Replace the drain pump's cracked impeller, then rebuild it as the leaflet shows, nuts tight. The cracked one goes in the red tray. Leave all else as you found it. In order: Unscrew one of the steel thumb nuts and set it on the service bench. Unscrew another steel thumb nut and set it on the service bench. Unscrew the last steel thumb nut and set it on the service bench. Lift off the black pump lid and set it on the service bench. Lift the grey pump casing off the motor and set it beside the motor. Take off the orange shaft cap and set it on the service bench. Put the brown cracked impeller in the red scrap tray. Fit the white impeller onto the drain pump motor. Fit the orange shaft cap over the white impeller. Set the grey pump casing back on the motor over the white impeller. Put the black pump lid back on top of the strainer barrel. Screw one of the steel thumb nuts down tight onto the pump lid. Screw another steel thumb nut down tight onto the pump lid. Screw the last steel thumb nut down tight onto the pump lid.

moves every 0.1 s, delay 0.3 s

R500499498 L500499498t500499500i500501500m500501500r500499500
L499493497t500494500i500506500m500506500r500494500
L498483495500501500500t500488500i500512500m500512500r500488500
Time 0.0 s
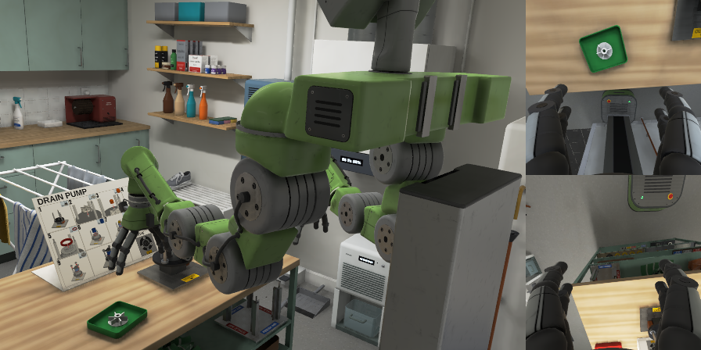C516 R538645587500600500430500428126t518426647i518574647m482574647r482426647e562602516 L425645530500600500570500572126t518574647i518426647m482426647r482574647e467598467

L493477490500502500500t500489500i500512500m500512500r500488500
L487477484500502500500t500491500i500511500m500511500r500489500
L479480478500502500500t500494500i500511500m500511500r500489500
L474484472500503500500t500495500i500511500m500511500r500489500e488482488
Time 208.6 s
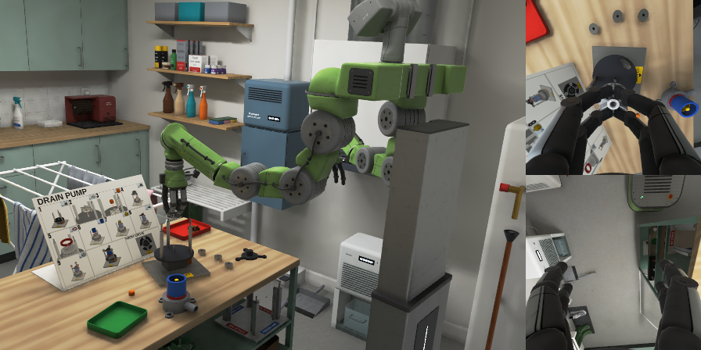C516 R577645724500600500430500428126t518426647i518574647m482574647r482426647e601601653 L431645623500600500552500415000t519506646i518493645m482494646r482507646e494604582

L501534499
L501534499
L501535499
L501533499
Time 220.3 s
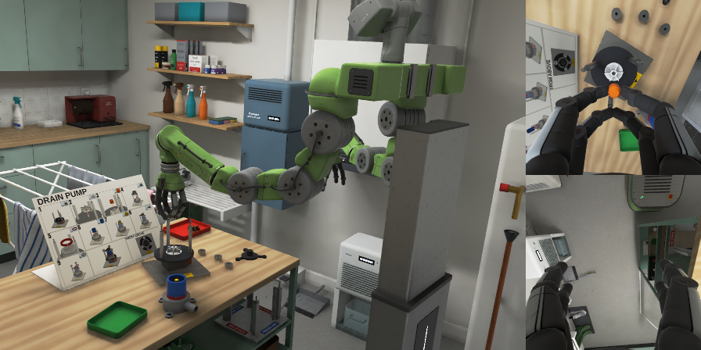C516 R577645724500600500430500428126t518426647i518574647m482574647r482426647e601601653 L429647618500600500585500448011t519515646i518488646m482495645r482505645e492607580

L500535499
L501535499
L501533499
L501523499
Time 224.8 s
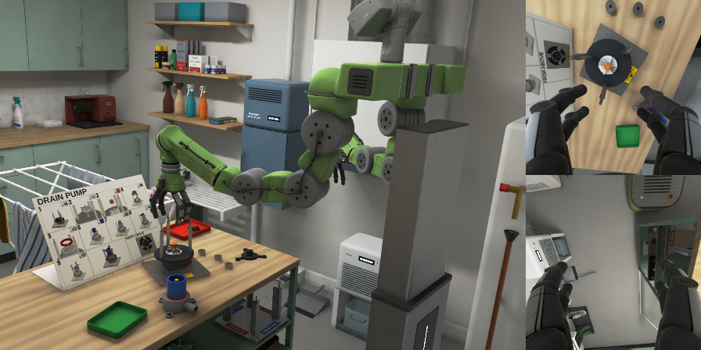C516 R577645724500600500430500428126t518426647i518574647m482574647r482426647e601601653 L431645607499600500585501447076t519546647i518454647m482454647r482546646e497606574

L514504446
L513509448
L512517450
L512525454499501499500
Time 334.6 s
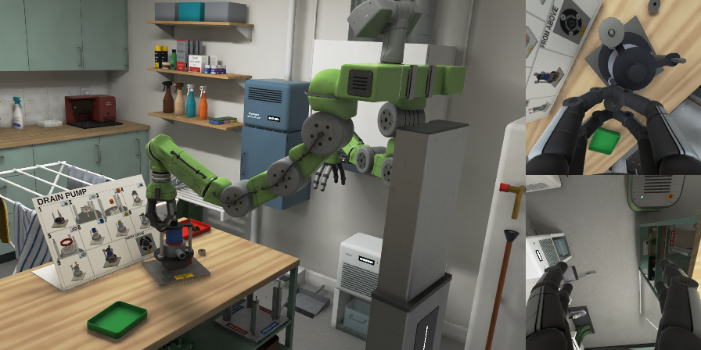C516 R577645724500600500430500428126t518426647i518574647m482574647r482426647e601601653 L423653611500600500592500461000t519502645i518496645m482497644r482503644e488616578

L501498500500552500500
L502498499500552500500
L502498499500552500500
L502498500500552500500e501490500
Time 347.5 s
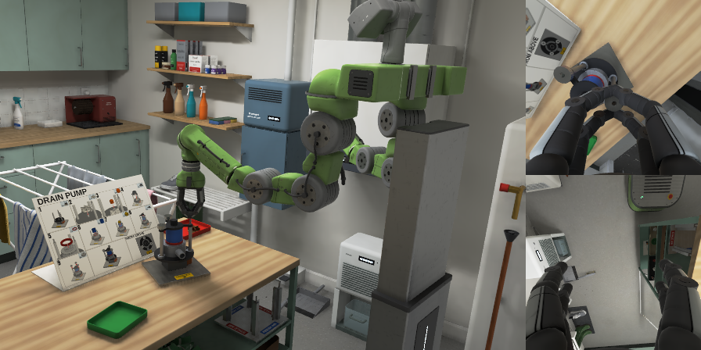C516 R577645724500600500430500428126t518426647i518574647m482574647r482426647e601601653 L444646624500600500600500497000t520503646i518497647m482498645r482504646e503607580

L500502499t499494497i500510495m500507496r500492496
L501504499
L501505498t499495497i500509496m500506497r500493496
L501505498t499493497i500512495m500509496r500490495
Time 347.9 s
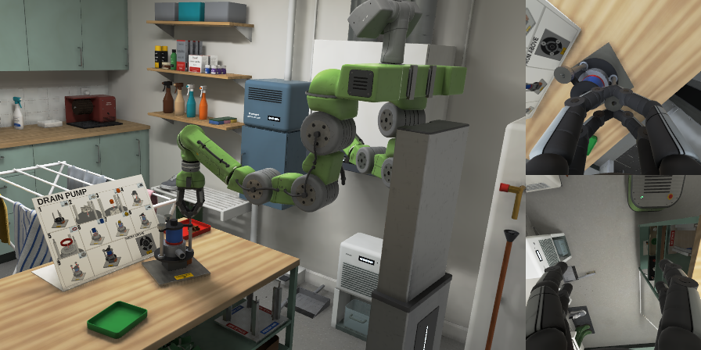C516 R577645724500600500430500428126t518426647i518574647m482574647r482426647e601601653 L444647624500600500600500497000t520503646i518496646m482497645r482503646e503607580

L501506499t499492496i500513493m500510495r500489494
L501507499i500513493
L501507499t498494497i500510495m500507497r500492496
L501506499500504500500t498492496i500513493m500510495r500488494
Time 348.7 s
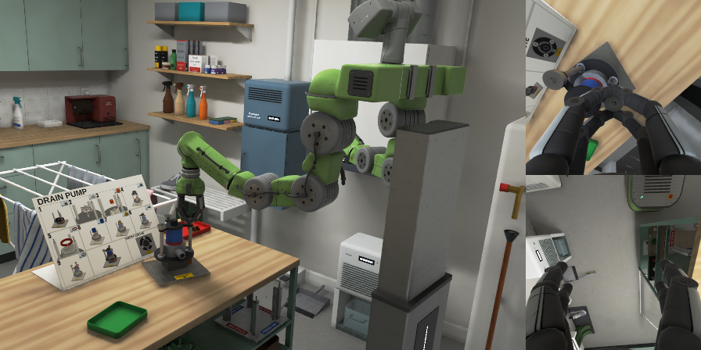C516 R577645724500600500430500428126t518426647i518574647m482574647r482426647e601601653 L444652624500600500599500483000t520502646i518496646m482498645r482504646e504610580

L501500498500556500500i500513494m500509496r500489495
L501500498500555500500t498493496i500514493m500510495r500488494
L501500499500555500500m500509495e501488499
L501500498500555500500t499490495i500517491m500512493r500485492
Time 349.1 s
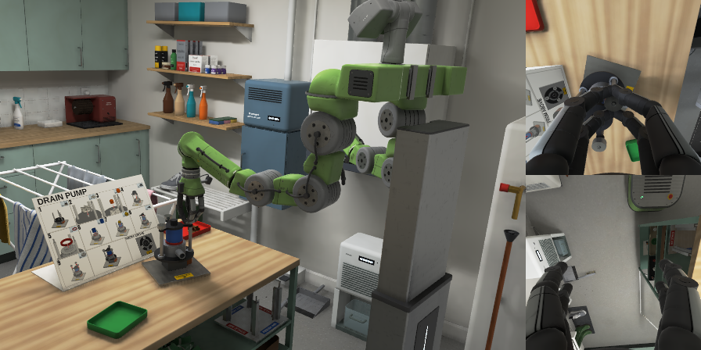C516 R577645724500600500430500428126t518426647i518574647m482574647r482426647e601601653 L444652624500600500555500417000t520501645i518496646m482498645r482504646e505607579

L501500498500555500500t499491496m500512494
L500500499500555500500t499490495
L501500499500556500500
L501500498500556500500e501488500
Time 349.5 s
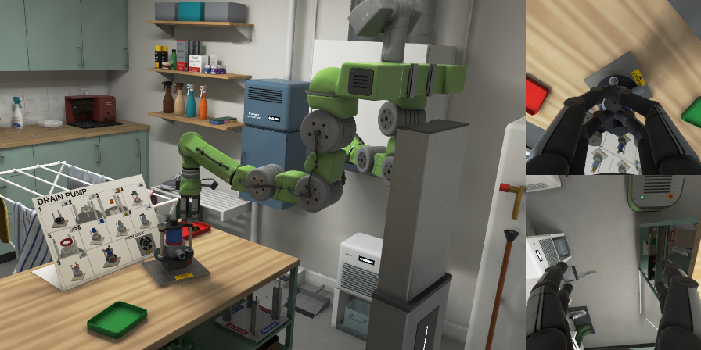C516 R577645724500600500430500428126t518426647i518574647m482574647r482426647e601600653 L444652624500600500477500403000t520501645i518495647m482498645r482504646e506603578

L500500498500555500500m500512493
L500500498500555501500
L501500498500555501500
L501500498500556500500
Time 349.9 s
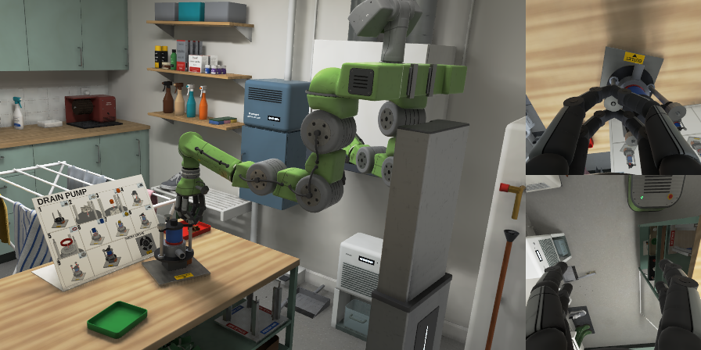C516 R577645724500600500430500428126t518426647i518574647m482574647r482426647e601600653 L444652624500600500408500461000t520500645i518494647m482498645r482504646e506598578

L500499498500556500500e499498501
L500499498500555500500
L500499498500555500500e499502501
L500499498500555500500
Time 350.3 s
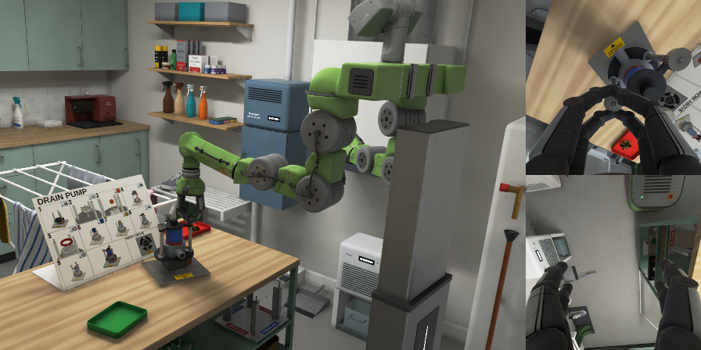C516 R577645724500600500430500428126t518426647i518574647m482574647r482426647e601601653 L444652624500600500409500542000t520500645i518494647m482499644r482505646e506596578

L500499498501556500500
L500499498501556500500
L500499499500555500500
L500499499500555500500
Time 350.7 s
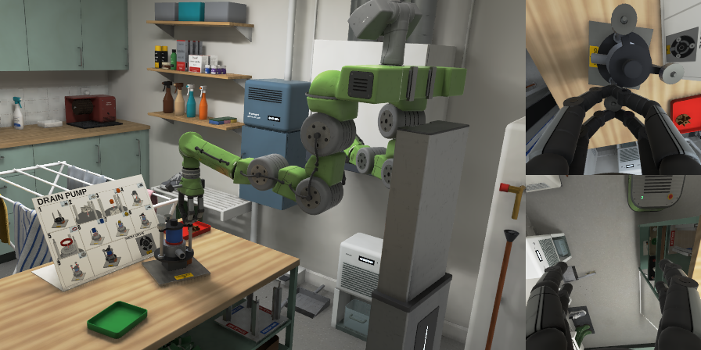C516 R577645724500600500430500428126t518426647i518574647m482574647r482426647e601601653 L445652624500600500469500595000t520500645i518494647m482499644r482505646e506595578

L500499499500556500500
L500499499501556500500
L500499499501555500500
L500499499500551500500
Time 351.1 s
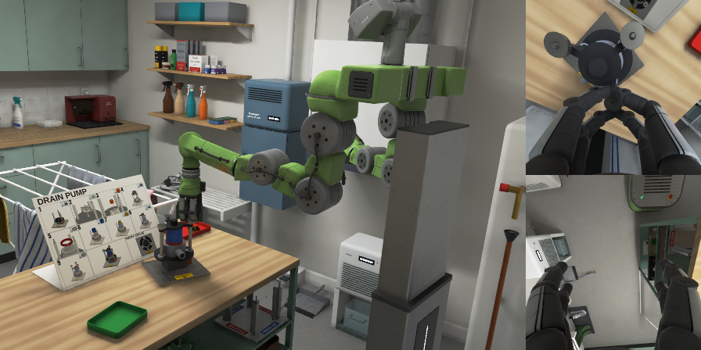C516 R577645724500600500430500428126t518426647i518574647m482574647r482426647e601601653 L445652624500600500549500587000t520500645i518494647m482499644r482505646e506591578

L500499499500532500500
L500499499500512500500
hold
hold
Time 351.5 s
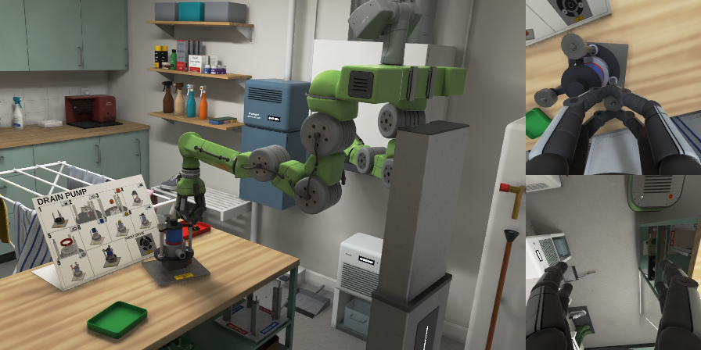C516 R577645724500600500430500428126t518426647i518574647m482574647r482426647e601601653 L444652624500600500589500546000t520500645i518494647m482499644r482505646e506589578

L500499499500501500500t499491496m500511494
L500498499500498500500t499497498i500513494m500506497r500490495
L500498499500479500500t499507500i500500497m500495500r500501498
L501499499500459500500t499514501i500491499m500487502r500509500
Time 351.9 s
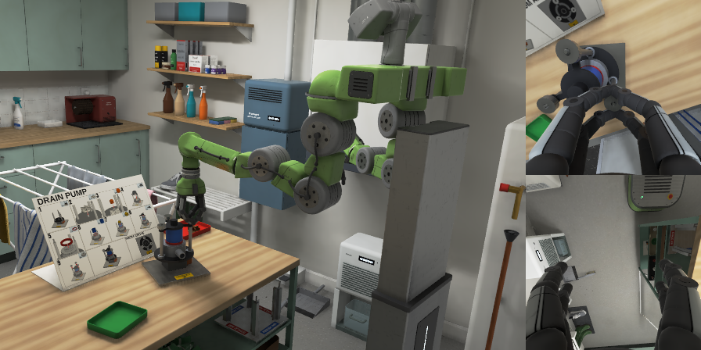C516 R577645724500600500430500428126t518426647i518574647m482574647r482426647e601601653 L444652624500600500590500544000t520500645i518494647m482499644r482505646e506589578

L501498499500449501500t499513501i500488500m500486502r500512501
L501498499500448501500t499511501i500488502m500488502r500512502
L501499500500448500500t499503501m500495501r500509502
L501500499500448500500i500499501m500499501r500502501
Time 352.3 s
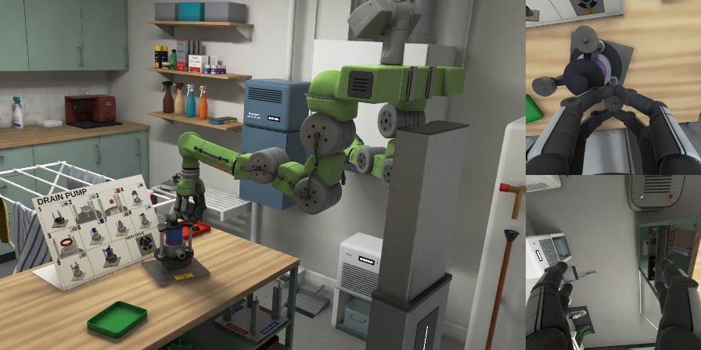C516 R577645724500600500430500428126t518426647i518574647m482574647r482426647e601601653 L444652624500600500558500582007t519512646i518489645m482489646r482510645e506592578

L500500499500448500500m500501500r500499500
L501500499500448500500t500499500i500502500r500497500
L501500499500447500500
L501500499500447500500
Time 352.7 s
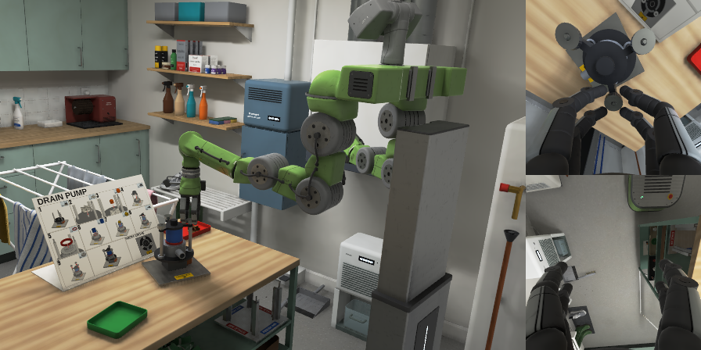C516 R577645724500600500430500428126t518426647i518574647m482574647r482426647e601601653 L444652624500600500474500597016t518516647i518484647m482484647r482517647e506596578

L501499498500448500500m500501500
L501499499500448500500
L500500499500448500500
L500500499500448500500
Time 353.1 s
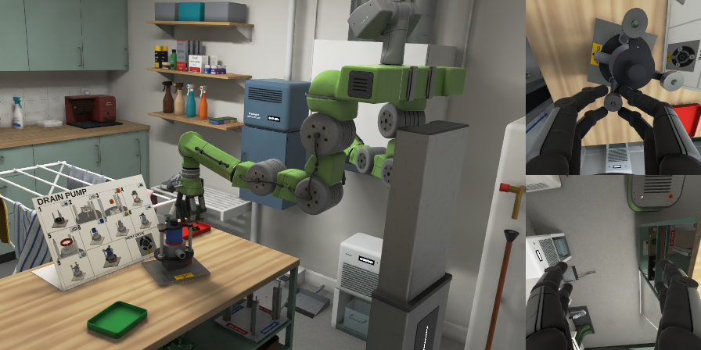C516 R577645724500600500430500428126t518426647i518574647m482574647r482426647e601601653 L444652624500600500413500550014t518515647i518485647m482485647r482515647e506601578

L501499499500448500500
L501499499500448500500
L501499499500448500500
L501500499500448500500
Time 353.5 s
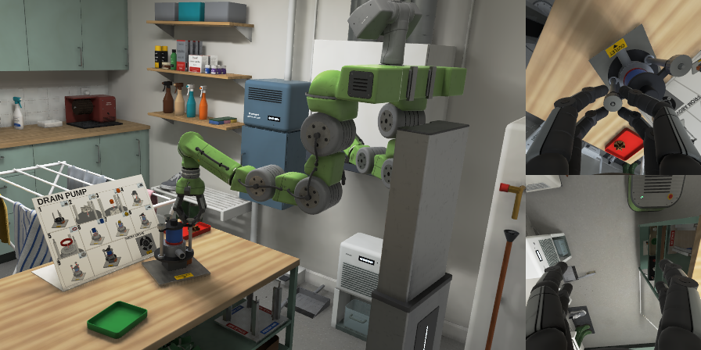C516 R577645724500600500430500428126t518426647i518574647m482574647r482426647e601601653 L444652624500600500403500475014t518515647i518485647m482485647r482515647e505605579

L500500499500448500500
L500499499500448500500
L501499499500448500500
L501500499500448500500
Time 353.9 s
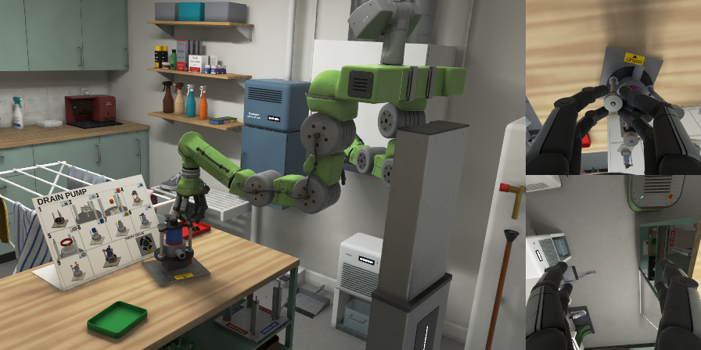C516 R577645724500600500430500428126t518426647i518574647m482574647r482426647e601601653 L444652624500600500449500414014t518515647i518485647m482485647r482515647e504609580

L501500499500448500500e497503501
L500499499500448500500e498499500
L501499499500448500500e498499500
L501500498500448500500e499501500
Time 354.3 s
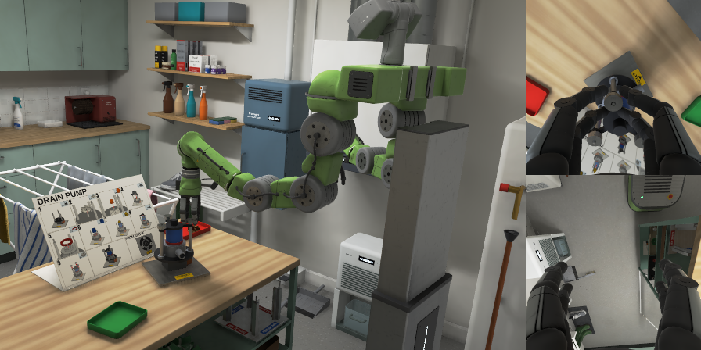C516 R577645724500600500430500428126t518426647i518574647m482574647r482426647e601601653 L444652624500600500515500401014t518515647i518485647m482485647r482515647e503612580

L501499499500448500500e499501500
L500499499500448500500e499501501
L500500499500449501500
L501500499500452501500
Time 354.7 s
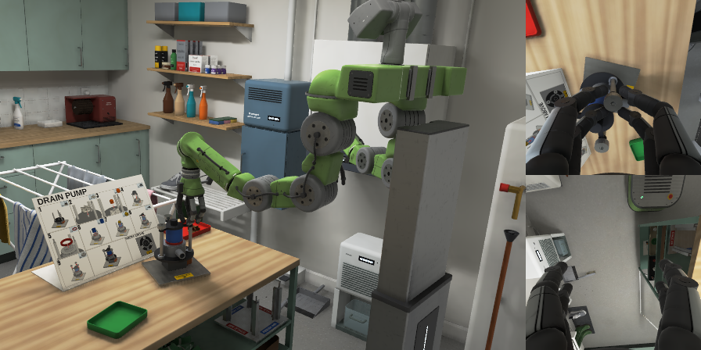C516 R577645724500600500430500428126t518426647i518574647m482574647r482426647e601601653 L444652624500600500586499449014t518515647i518485647m482485647r482515647e503612580

L501499499500469500500
hold
hold
hold
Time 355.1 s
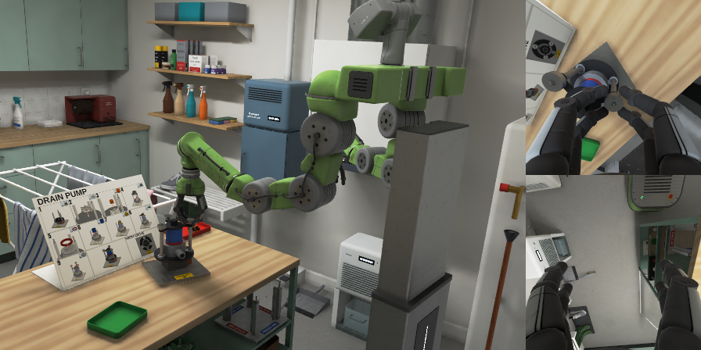C516 R577645724500600500430500428126t518426647i518574647m482574647r482426647e601601653 L444652624500600500600500502014t518515647i518485647m482485647r482515647e503615581

Lt500494500i500506500m500505500r500494500
L501499499500501500500
L501500499500502500500t500494500i500506500m500506500r500494500
Lt500494500i500506500m500506500r500494500
L501499499501502500500t500494500i500506500m500506500r500494500
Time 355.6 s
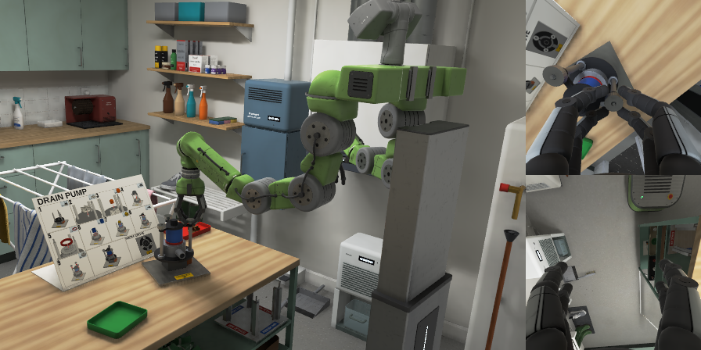C516 R577645724500600500430500428126t518426647i518574647m482574647r482426647e601601653 L444652624500600500600500501005t518510647i518489647m482489647r482510647e503615581

L500499498501506500500t500497498i500504498m500504498r500495498
L500499498500524500500t500492496i500511495m500511495r500488495
L500499499500544501500t500489495i500515493m500515493r500485493
L501499499500554500500r500485493
